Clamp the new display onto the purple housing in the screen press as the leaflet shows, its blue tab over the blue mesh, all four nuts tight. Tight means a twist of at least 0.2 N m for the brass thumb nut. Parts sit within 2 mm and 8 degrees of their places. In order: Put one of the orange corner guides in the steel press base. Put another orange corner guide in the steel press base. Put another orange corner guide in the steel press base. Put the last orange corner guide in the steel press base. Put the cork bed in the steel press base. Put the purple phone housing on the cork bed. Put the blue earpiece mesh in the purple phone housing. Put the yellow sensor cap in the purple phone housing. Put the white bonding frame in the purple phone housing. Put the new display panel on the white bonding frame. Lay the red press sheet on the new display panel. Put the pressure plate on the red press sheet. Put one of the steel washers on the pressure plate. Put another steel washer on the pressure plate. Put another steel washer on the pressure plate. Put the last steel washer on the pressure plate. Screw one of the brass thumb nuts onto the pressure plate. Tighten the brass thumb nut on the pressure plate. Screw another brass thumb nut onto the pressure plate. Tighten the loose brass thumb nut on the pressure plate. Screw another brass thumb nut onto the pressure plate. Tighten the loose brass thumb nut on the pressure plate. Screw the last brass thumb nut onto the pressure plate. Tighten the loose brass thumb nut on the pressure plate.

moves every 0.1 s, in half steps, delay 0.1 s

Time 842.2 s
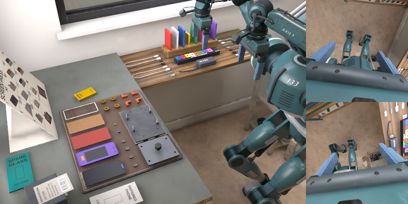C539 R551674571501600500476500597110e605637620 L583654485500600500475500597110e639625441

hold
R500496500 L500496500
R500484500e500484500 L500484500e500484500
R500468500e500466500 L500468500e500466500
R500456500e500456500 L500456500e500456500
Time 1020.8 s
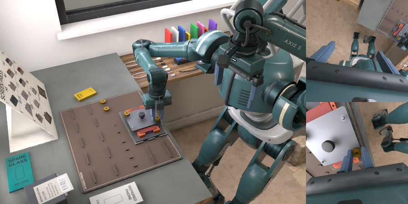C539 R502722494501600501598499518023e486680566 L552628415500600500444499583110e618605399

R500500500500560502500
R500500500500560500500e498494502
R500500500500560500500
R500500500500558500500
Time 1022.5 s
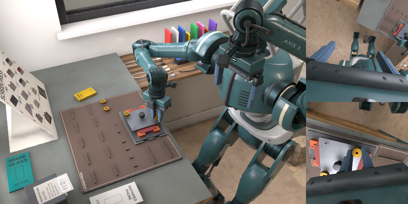C539 R502722494501600501575500434024e486680566 L552628415500600500444500583110e618606399

R500500500500522500500
hold
hold
hold
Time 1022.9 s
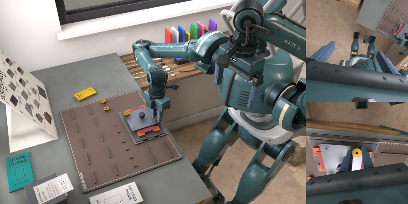C539 R502722494501600501566500425024e486680566 L552628415500600500444500583110e618605399

hold
R500500500500502500510
hold
hold
hold
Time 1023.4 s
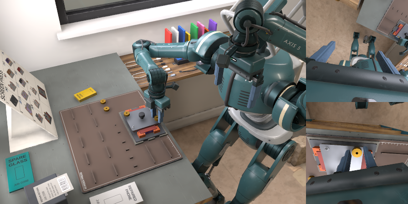C539 R502722494501600501566500425034e486680566 L552628415500600500444499583110e618606399

R500494500
R500472500
R490456505500490500500
R452458523500460500500
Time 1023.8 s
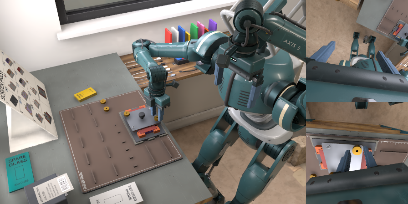C539 R501717494501600501568500426034e485678566 L552628415500600500444499583110e618605399

R415470540500432500500
R396484549500420500500
R392496551500418500500
R392502551502418500500
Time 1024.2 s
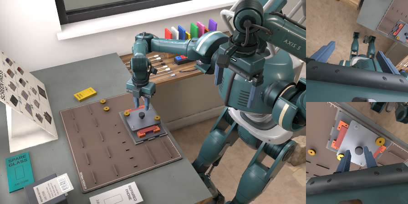C539 R481713504501600500596499473034e489675577 L552628415500600500444499583110e618606399

R390506553502418500500
R392512553500418500500
R394522549498418502500
R401540545500418502500
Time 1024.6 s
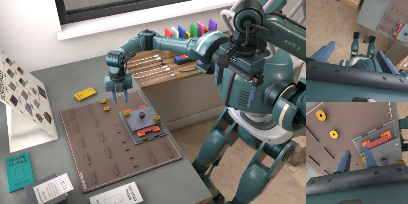C539 R457715515501600500594499534034e491675580 L552628415500600500444499583110e618606399

R417554539500424502500
R448556523500442502500
R477544509500462502500e500502500
R494524500500482502500
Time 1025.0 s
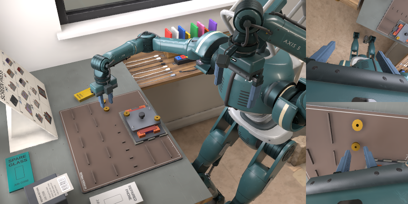C539 R445726521501600501571499571034e491676579 L552628415500600500444499583110e618606399

hold
hold
R500510500500500500500
R498520500
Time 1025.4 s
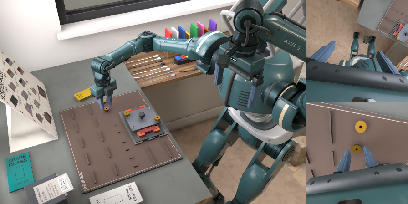C539 R445728521501600501569499572034e491676580 L552628415500600500444499583110e618606399

R498524500
R500522500
R500514500
R500504498
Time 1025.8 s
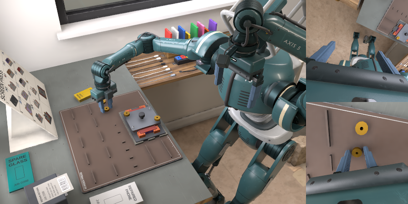C539 R444732521501600500569499572034e491678579 L552628415500600500444499583110e618606399

hold
hold
R500500500500500500485
hold
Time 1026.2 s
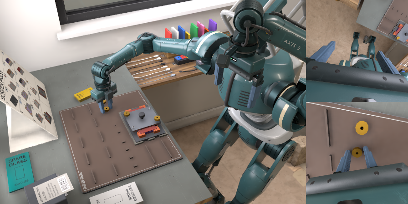C539 R444732520501600500569499572031e491678579 L552628415500600500444500583110e618606399

hold
hold
R500496500500498500500
R502480500500488500495
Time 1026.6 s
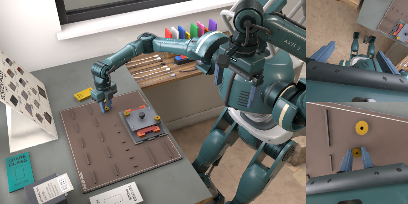C539 R445732520501600501569499573024e491678579 L552628415500600500444500583110e618606399

R504462494500474500500
R519446479500448500500
R535438460502422500500
R548448445502410500500
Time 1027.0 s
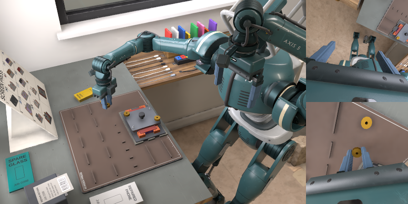C539 R449721516500600501537499593024e490675578 L552628415500600500444500583110e618606399

R556464436500410498500
R559478432500410498500
R561486430500410498500
R563494430500410498500
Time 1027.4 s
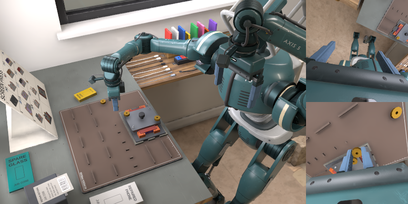C539 R461715501500600501469499595024e487675571 L552628415500600500444500583110e618606399

R563498430500410500500
R561504428500410500500
R557510432500414500500
R539520455500436498500
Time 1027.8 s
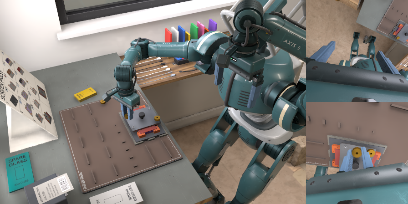C539 R475716486500600501416499555024e483676559 L552628415500600500444500583110e618606399

R522526477498460498500
R507518492498482500500
R502506498
R500500500500500500500
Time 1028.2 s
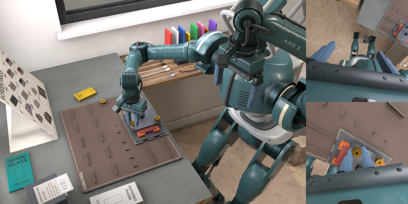C539 R478720483500600501408500538024e483678557 L552628415500600500444500583110e618606399

R500500500
hold
R500506500
R500512500
R498512500
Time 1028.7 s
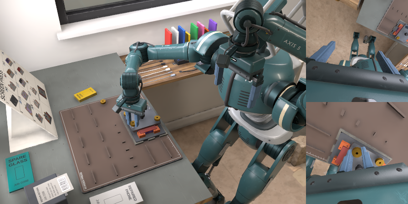C539 R478720483500600501408500538024e483678557 L552628415500600500444499583110e618606399

R498508500
hold
hold
hold
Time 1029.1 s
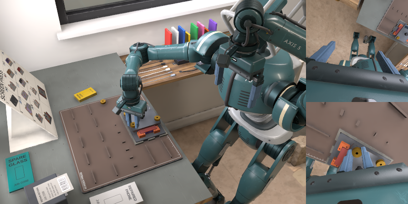C539 R478722483501600501408500538024e483679557 L552628415500600500444499583110e618606399

R500502500500548500507
R500500500500598500500e500498500
R500500500500616500500
R500500500500616500500
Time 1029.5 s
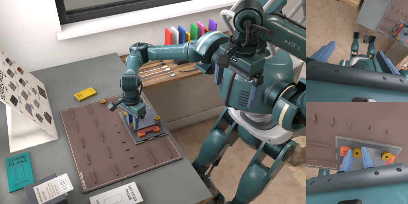C539 R478722483501600501444500583024e483679557 L552628415500600500444499583110e618605399

R498500500500616500500
R498500500500616500500
R498500500500616500500
R498500500500618500500
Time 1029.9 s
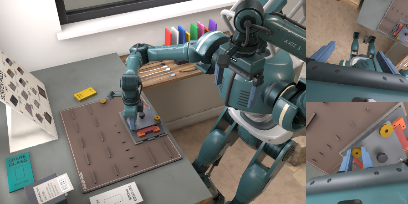C539 R478722483501600500527499596024e483680557 L553628415500600500444499583110e618605399

R498500500500618500500
R498500500500616502500
R500500500500618502500
R500500500500618500500
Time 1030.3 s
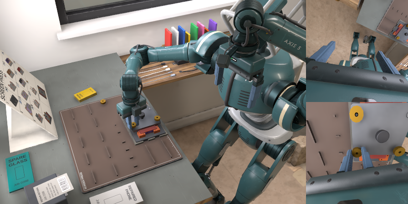C539 R478722483501600500592499540024e483682557 L552628415500600500444499583110e618605399

R500500502500616500500
R500500502500616500500
R500500502500618500500e500500500
R500500500500616500500e498488502
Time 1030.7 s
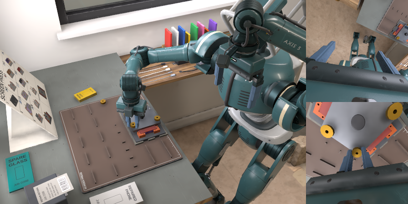C539 R477722483501600500589500454024e484683557 L552628415500600500444499583110e618605399

R500500500500616500500e498484504
R500500500500616500500
R500500500500616500500
R500500500500616500500
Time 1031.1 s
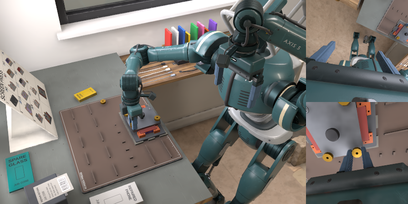C539 R477722483500600500522500402024e483681557 L552628415500600500444500583110e618605399

R500500500500616500500
R500500500500616500500
R500500500500616500500
R500500500500618500500e500502498
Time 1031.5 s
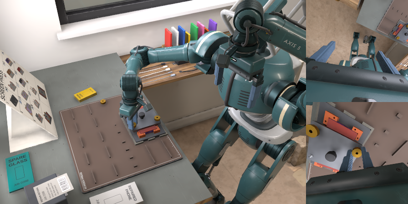C539 R477722483500600500439501421024e484683556 L552628415500600500444499583110e618605399

R500500500500618500500
R500500500500608500500
R500500500500568500500
hold
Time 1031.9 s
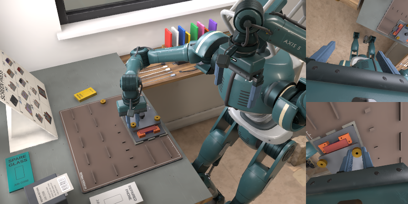C539 R478722483501600501402501482024e484684556 L552628415500600500444499583110e618605399

hold
R500500500500500500500
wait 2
R500500500500450500510
R500502500500402500508
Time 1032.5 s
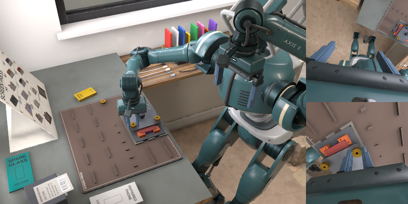C539 R478722483501600501405501469027e484684556 L552628415500600500444499583110e618605399

R500500500500384500500
R500500500500382500500
R500500500500382500500
R500500500500382500500
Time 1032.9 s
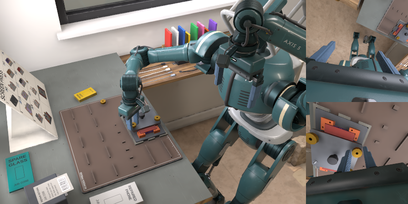C539 R478722483500600500464501407032e484682557 L552628415500600500444499583110e618605399

R500500500500382500500
R500500500500382500500
R500500500500382500500
R500500500500380500500
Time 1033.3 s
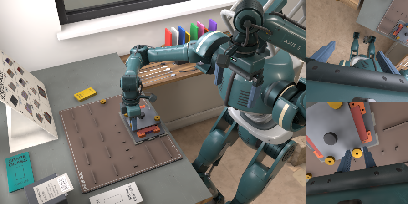C539 R478722483501600500550500413032e483681557 L552628415500600500444499583110e618605399

R500500500500382500500
R500500500500382500500
R500500500500382500500e498488500
R500500500500382500500
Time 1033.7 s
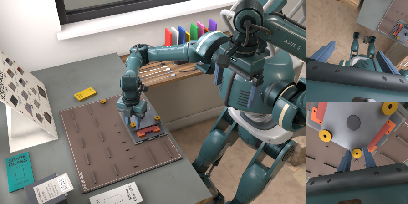C539 R478722483500600501599500485032e483680557 L552628415500600500444499583110e618606399

R500500500500382500500
R500500500500382500500
R500500500500382500500
R500500500500382500500
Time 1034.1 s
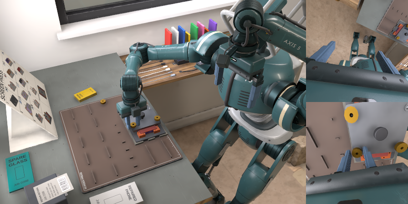C539 R478722483500600500574499567032e483679557 L552628415500600500444499583110e618606399

R500500500500382500500
R500500500500382500500
R500500500500382500500
R500500500500382500500
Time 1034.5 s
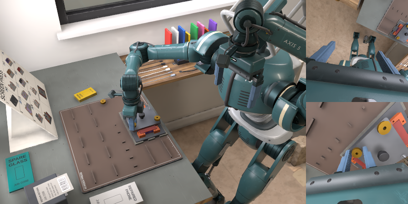C539 R478722483500600500494500600032e483678558 L552628415500600500444500583110e618606399

R500500500500382500500
R500500500500382500500
R500500500500382500500
R500500500502390500500
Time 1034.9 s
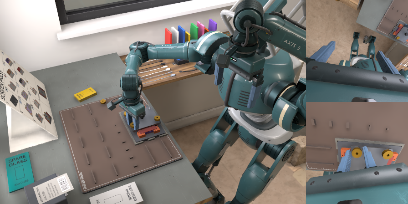C539 R478722483501600500418501558032e483677558 L552628415500600500444499583110e618606399

R500500500502432500500e498490498
R500500498500476500500
hold
R500500500
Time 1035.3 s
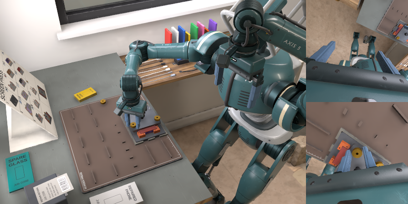C539 R478722483501600500405501530032e483676558 L552628415500600500444499583110e618606399

R500500500500508500489
R500500500500550500500
R500500500500594500500
R500500500500612500500
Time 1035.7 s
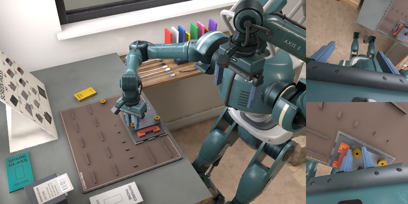C539 R477722483501600500422500562024e483677558 L552628415500600500444499583110e618606399

R500500500500616500500
R502500500500616500500
R502500500500616500500
R502500500500616500500
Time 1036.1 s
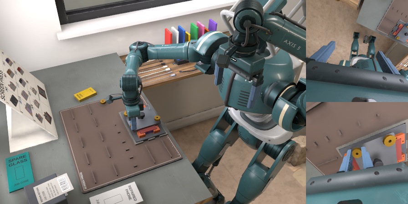C539 R477722483500600500497500600024e483678558 L552628415500600500444500583110e618606399

R502500500500618500500
R502500500500618500500
R502500500500616500500
R500500500500616500500e500500500
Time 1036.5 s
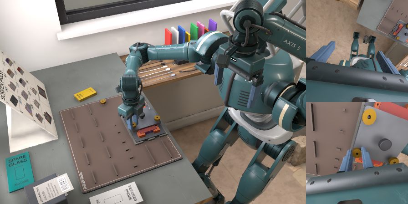C539 R477722483500600501576499565024e483679557 L552628415500600500444500583110e618606399

R500500498500616500500
R500500498500616500500
R500500498500616500500
R500500500500618500500
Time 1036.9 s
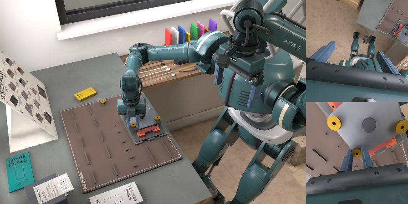C539 R478722483501600501599499483024e483680557 L552628415500600500444500583110e618606399

R500500500500618500500
R500500500500616500500
R500500500500616500500
R500500500500616500500
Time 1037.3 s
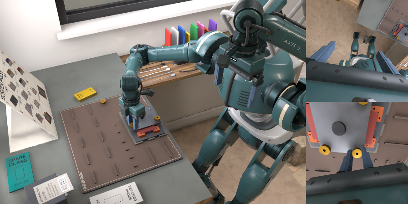C539 R478722483501600501550500413024e483681557 L552628415500600500444499583110e618606399

R500500500500616500500
R498500500500616500500e500500498
R498500500502616500500
R498500500502618500500
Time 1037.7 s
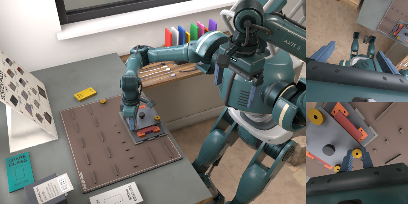C539 R478722483501600501465501406024e483682557 L552627415500600500444499583110e618605399

R500500500500618500500
R500500500500616502500
R500500502502608500500
R500500502500568500500
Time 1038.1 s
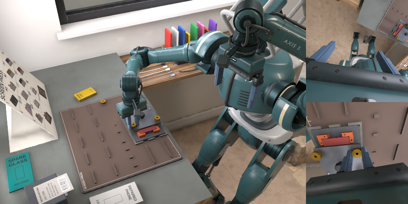C539 R478722483501600500406501465024e484684556 L552628415500600500444499583110e618605399

hold
hold
hold
R500500502500450500510
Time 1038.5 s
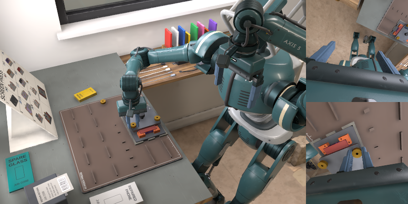C539 R478722483501600500403501476024e484684556 L552628415500600500444499583110e618605399

R500500502500402500508
R500500500500384500500
R500500498500384500500
R500500500500384500500
